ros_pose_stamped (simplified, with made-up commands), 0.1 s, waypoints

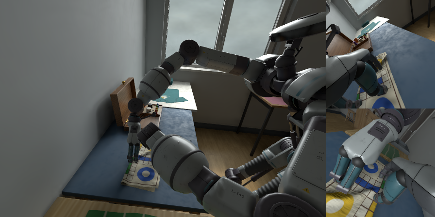R 774 126 821, -2 3 -100, -3 100 3, 60, tips 21 18 153, 30 98 154, 5 98 155. L 668 120 818, -1 -3 -100, -2 100 -3, 60, tips 21 -18 153, 30 -98 154, 6 -98 155. Base. Camera 626 728 1401, 4 -90 -44, -99 -8 7
right_pose: {position: {x: 0.7741, y: 0.1264, z: 0.8205}, orientation: {x: 0.015, y: -1.000, z: -0.016, w: 0.009}}
right_gripper: {position: 0.0599}
right_thumb: {thumb_x: 0.0212, thumb_y: 0.0178, thumb_z: 0.1532}
right_index: {index_x: 0.0296, index_y: 0.0980, index_z: 0.1545}
right_middle: {middle_x: 0.0055, middle_y: 0.0981, middle_z: 0.1546}
left_pose: {position: {x: 0.6685, y: 0.1202, z: 0.8181}, orientation: {x: 0.012, y: -1.000, z: 0.015, w: 0.006}}
left_gripper: {position: 0.0598}
left_thumb: {thumb_x: 0.0210, thumb_y: -0.0178, thumb_z: 0.1531}
left_index: {index_x: 0.0300, index_y: -0.0978, index_z: 0.1545}
left_middle: {middle_x: 0.0060, middle_y: -0.0981, middle_z: 0.1548}
base: {forward: 0.0000, left: 0.0000, turn_left: 0.000}

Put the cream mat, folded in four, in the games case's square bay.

right_pose: {position: {x: 0.7743, y: 0.1266, z: 0.8015}, orientation: {x: 0.014, y: -1.000, z: -0.020, w: 0.003}}
right_gripper: {position: 0.0600}
right_thumb: {thumb_x: 0.0213, thumb_y: 0.0182, thumb_z: 0.1532}
right_index: {index_x: 0.0296, index_y: 0.0975, index_z: 0.1545}
right_middle: {middle_x: 0.0055, middle_y: 0.0976, middle_z: 0.1545}
left_pose: {position: {x: 0.6692, y: 0.1209, z: 0.7991}, orientation: {x: 0.018, y: -1.000, z: 0.014, w: 0.003}}
left_thumb: {thumb_x: 0.0211, thumb_y: -0.0175, thumb_z: 0.1531}
left_index: {index_x: 0.0300, index_y: -0.0973, index_z: 0.1545}
left_middle: {middle_x: 0.0061, middle_y: -0.0974, middle_z: 0.1548}
base: {forward: -0.0004, left: 0.0000, turn_left: 0.000}
